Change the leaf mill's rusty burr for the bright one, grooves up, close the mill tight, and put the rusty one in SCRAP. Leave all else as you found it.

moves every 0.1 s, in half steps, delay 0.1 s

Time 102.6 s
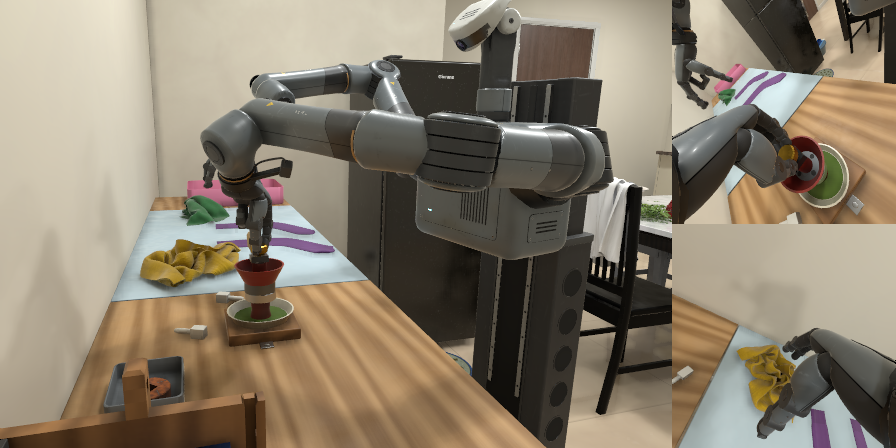C513 R440543540500600500400500500096t517487622i529607623m506607625r487541566e531480597 L466562467500600500483500402019t518471623i525434625m506437624r486457556e536514403

L498500500500562500500t501479493i499513496m500510496
L498500500500530500500t500495499i500503499m500503499
L498500498500498500500t500501500i500499500m500499500
L498498498500468500500t500501500i500499500m500499500e515492466
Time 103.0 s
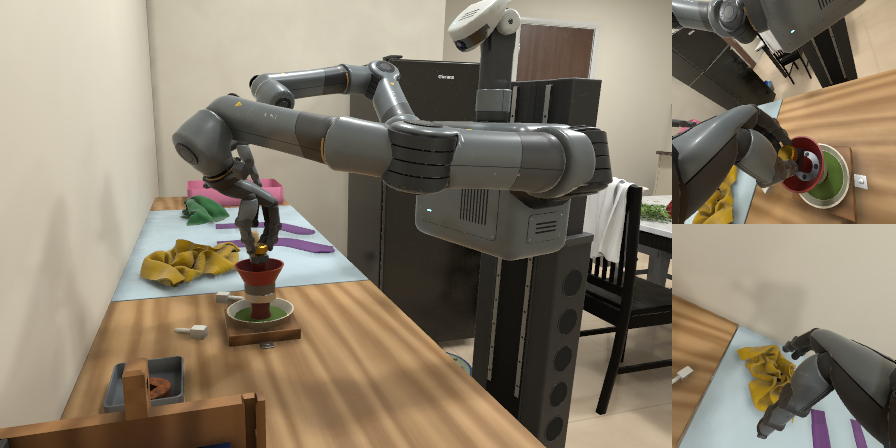C513 R440543540500600500400500500096t517487622i529607623m506607625r487541566e531481597 L466561467500600500439500420020t518472623i525433625m506436624r486457556e528517417

L496498498500440500500t500502500i500499500m500499500
L496498496500412498500t500502500i500499500m500498500
L498498496500392498500t500506500i500496500m500494500r500501502e564480407
L500498496500384500500t499505500i500496499r500502506
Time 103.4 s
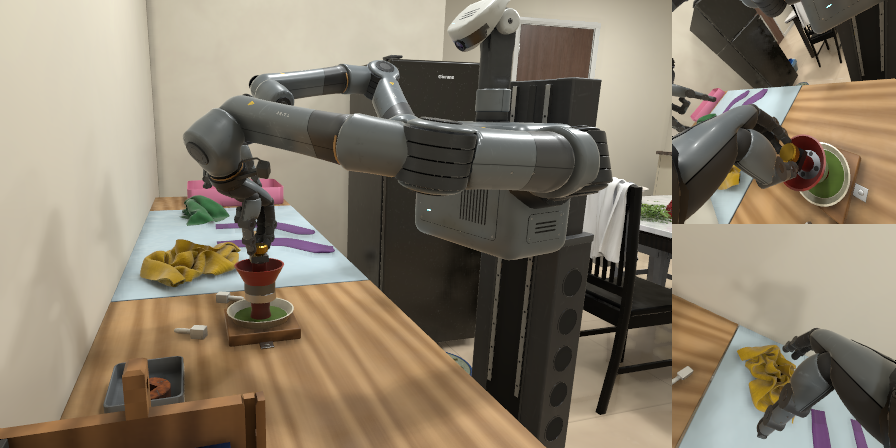C513 R440543540500600500400500500096t517487622i529607623m506607625r487541566e531480597 L465561467500600499476499403025t518474623i526430625m506434625r486457556e534515406

L502498498502388500500i500497499r500503507e565428441
L502498502502406500500i500500499r500501506e552408473
L500498504502420500500i500502500r500500504e538386509
L500500504502428500500r500500503e529374538
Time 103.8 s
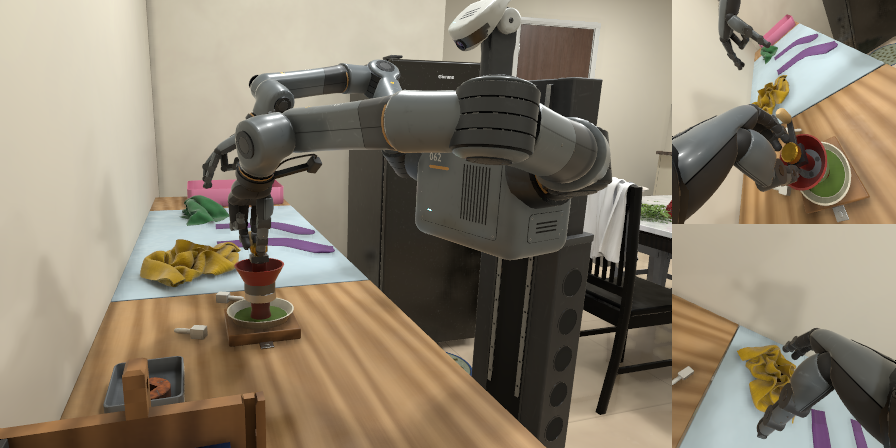C513 R440543539500600500400500500096t517487622i529607623m506607625r487541566e531480597 L465561466500600499551499414035t517479623i526426624m506428625r487460563e547502394

L500498500502432502500r500500502
L502500498500432500500
L504500498500434500500e506464526
L502500498500428500500
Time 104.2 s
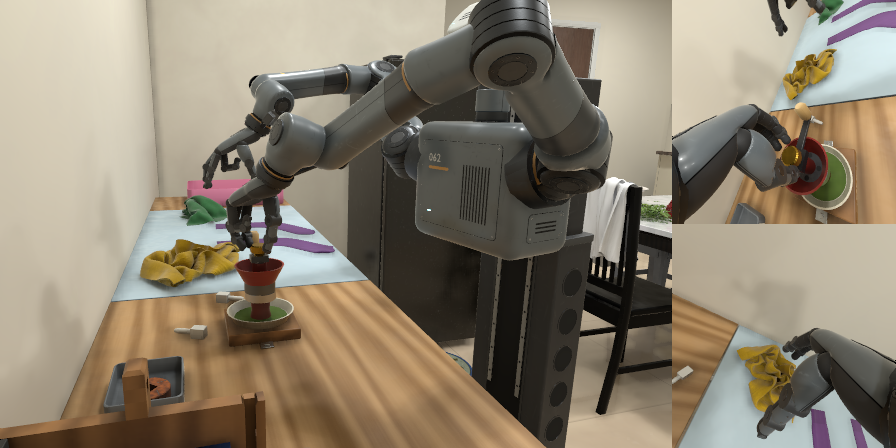C513 R440543540500600500400500500096t517487622i529607623m506607625r487541566e531481597 L465561466500600500587499451034t517479623i526428624m506428625r487460566e551479403

L500500500502414500500
L500500504502400500500e473484552
L500500506500390500500
L502498504500384500500e456484591
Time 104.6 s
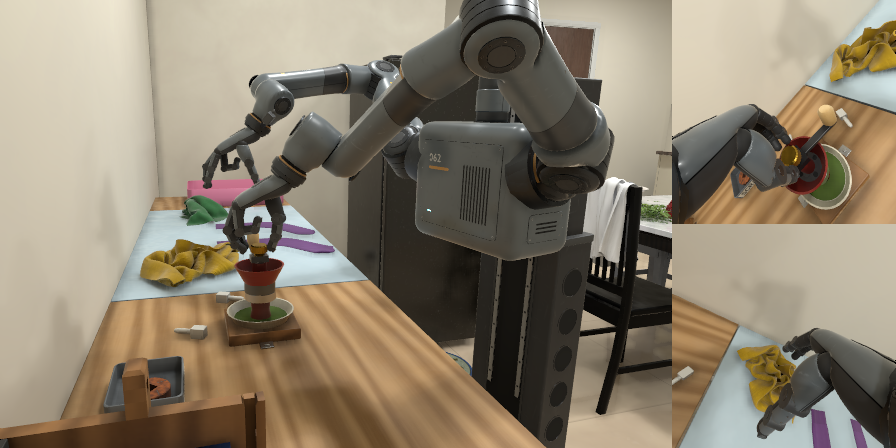C513 R440543539500600500400500500096t517487622i529607623m506607625r487541566e531481597 L466562466501600500599499510034t517479623i526428624m506428625r487460566e549476409

L502500504500382500500
L502502502500382498500e452510599
L504504502500382496500
L506502504500386496500t500498500i500502500m500503500
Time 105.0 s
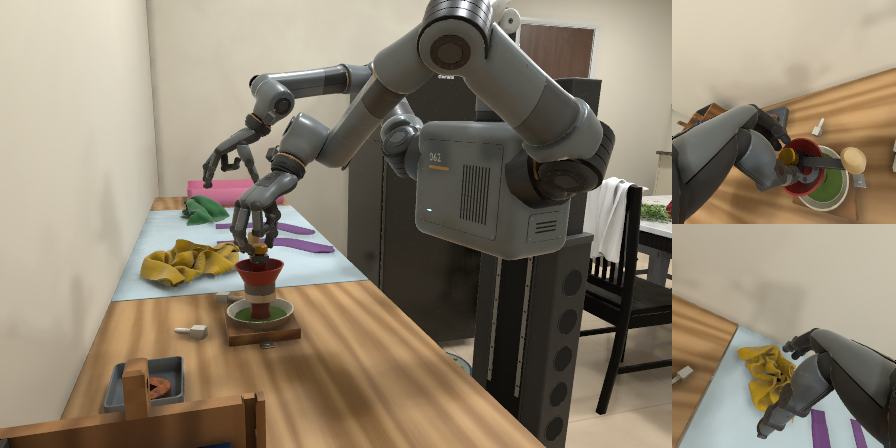C513 R440543540500600500400500500096t517487622i529607623m506607625r487541566e531480597 L465561466499600500557500582034t517479623i526428624m506428625r487460566e539475428

L506502506500404498500t500492500i499508500m500506500
L504504504500430498500t500490500i499509500e477532548
L502502502500464498500t500496500i500505500m500506500
L502500502500496498500t501493498i500504499m500504498
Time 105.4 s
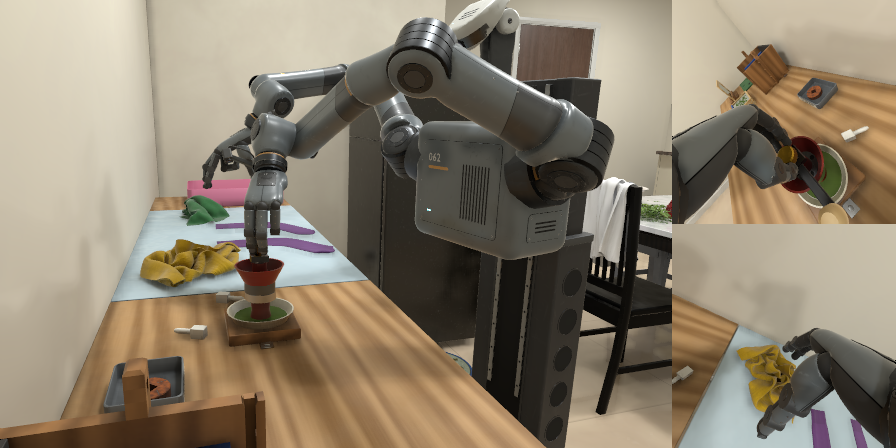C513 R440543540500600500400500500096t517487622i529607623m506607625r487541566e531480597 L466561466499600500496500600026t517475623i525433625m506432625r487460566e532483441

L502500500500528498500t503473490i499514495m500513494r500500498
L502500500500554500500t506458480i498522491m500520490r500500497
L500498498500582502500t506457478i498524491m500521490
L498498496502604502500t505461481i498522491m500519491r500500497e539458429
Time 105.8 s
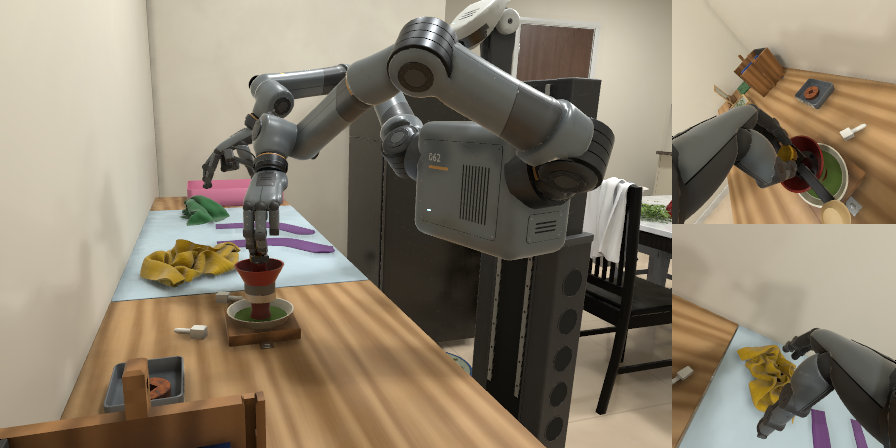C513 R440543540500600500400500500096t517487622i529607623m506607625r487541566e531480597 L466561467500600499507501600020t517471623i525435624m506436624r487460565e533481439

L498496494502616500500r500500497
L496496494500618500500t506458478i498524491m500521490
L494496494500618502500t507456477i498525490m500522489r500500497e548496403
L494496494500616502500t506459479i498522491m500519490
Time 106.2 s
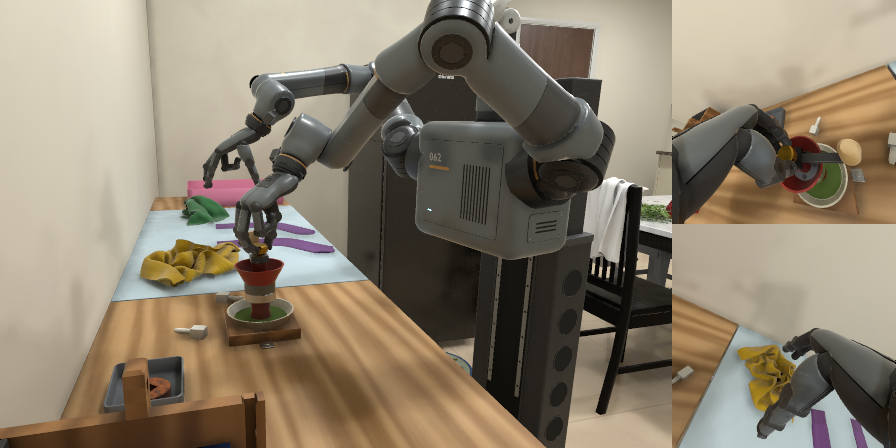C513 R440543540500600500400500500096t517487622i529607623m506607625r487541566e531480597 L466562467501600500570499572019t517471623i525435624m506436624r487460562e542475422

L494496494500614502500t506462483i498519493m500517492r500499497e541516417
L492496492500612502500t505467486i499517494m500514493e535510443
L492496494500596502500t504470489i499515495m500513495r500499498e524502470
L492496494502576502500t502472490i499514495m500511495r500499499
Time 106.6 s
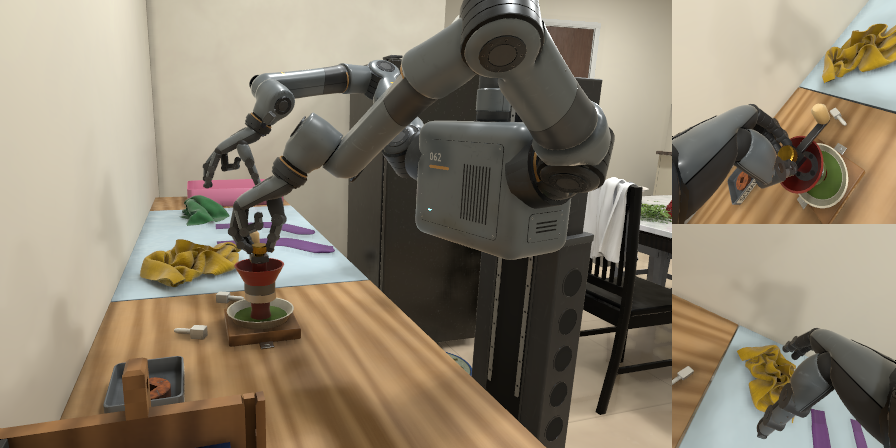C513 R440543539500600500400500500096t517487622i529607623m506607625r487541566e531480597 L467562467501600500599499484019t518472623i525435625m506437624r487459558e550477406

L490496496502566502500t502474490r500499499e499542464
L490496496502566502500t501475492i499513496m500510496r500499499e487588442
L490496494502572500500t502473490i499514496m500510496e479626438
L490496494502576500500t502466486i499517494m500513494e471640458
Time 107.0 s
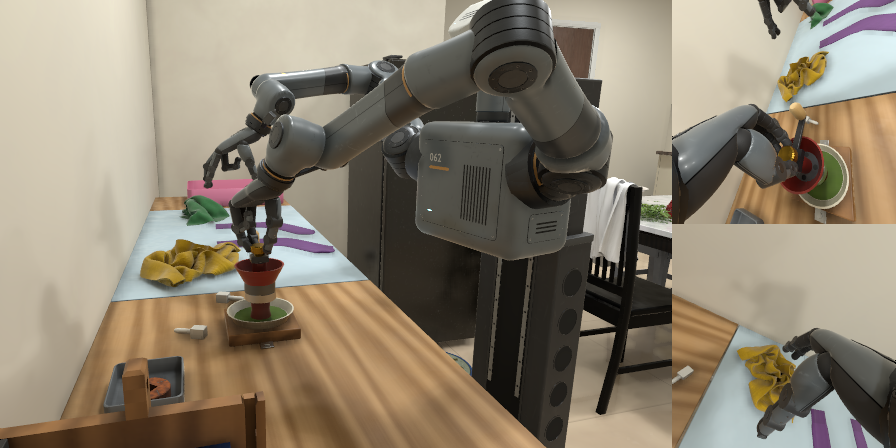C513 R440543540500600500400500500096t517487622i529607623m506607625r487541566e531481597 L466562467500600500577499436020t518473623i525435624m506437624r486458557e550486398

L492496494502582500500e462638487
L492498494502598500500t502466485i498519493m500514493e450612525
L492498496502612500500e435572563
L494498498502616500500t501466485i498521492e431534589
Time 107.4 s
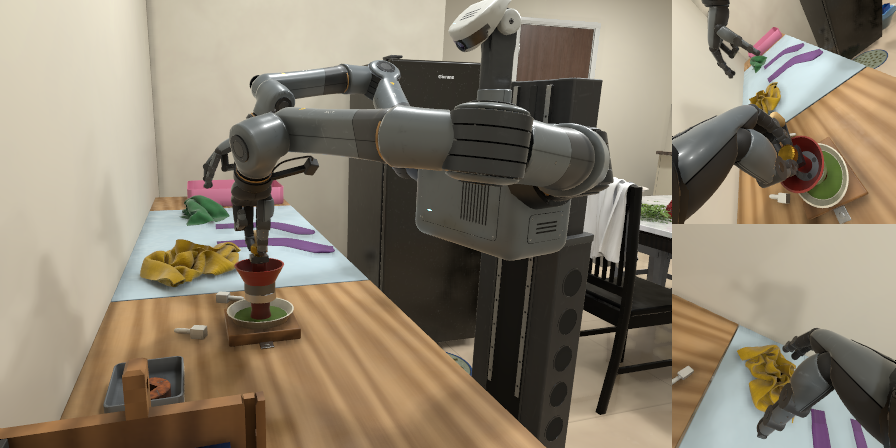C513 R440543540500600500400500500096t517487622i529607623m506607625r487541566e531481597 L466562467500600499523499403019t519471623i525434625m506436624r486457556e542513395

L496500500502608500500t501466485m500516492
L496500500502588500500e450498591
L498500500502562500500
L498500500500530500500t501467486
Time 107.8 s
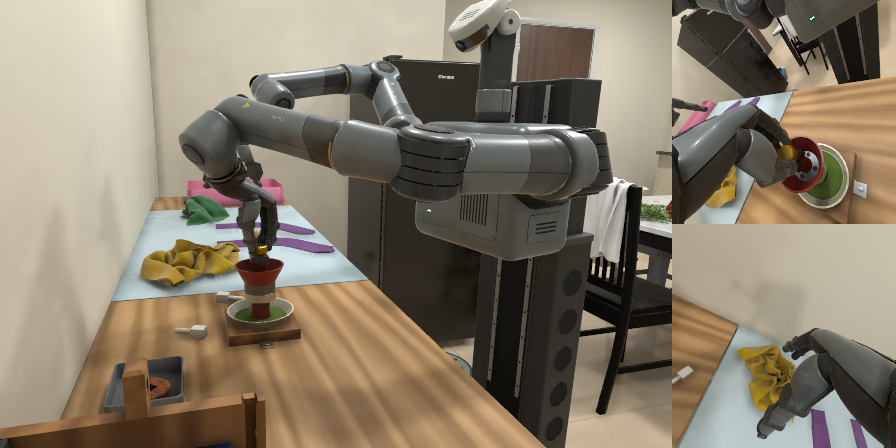C513 R440543540500600500400500500096t517487622i529607623m506607625r487541566e531481597 L466562467500600500449500414019t518471623i525434625m506436624r486457556e530518413

hold
hold
L500500500500500500500
hold
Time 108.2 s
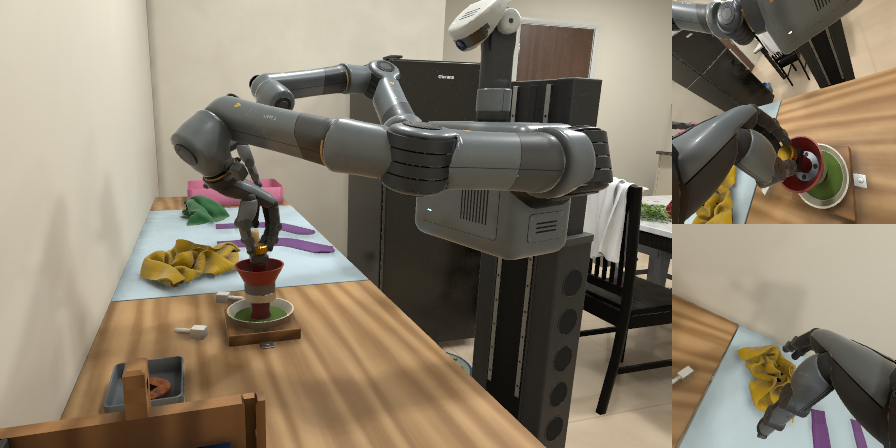C513 R440543539500600500400500500096t517487622i529607623m506607625r487541566e531480597 L466562467500600500438500421019t517471623i525434625m506435624r486457556e528517417

hold
L498500500
L500500500
hold
hold
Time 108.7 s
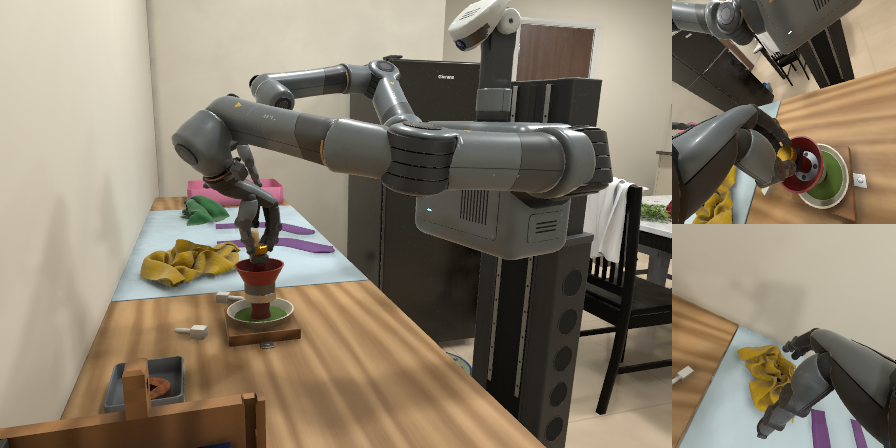C513 R440543539500600500400500500096t517487622i529607623m506607625r487541566e531480597 L466562467500600500438500421019t516471623i525434625m506435624r486457556e528517417

hold
L500500500
hold
Lt505467486i498520493m500516493
hold
Lt504470488i499518493m500515493
L498500500500480500500t501486496i499508498m500507498
L494498500500452500500t499500500i500499500m500500501
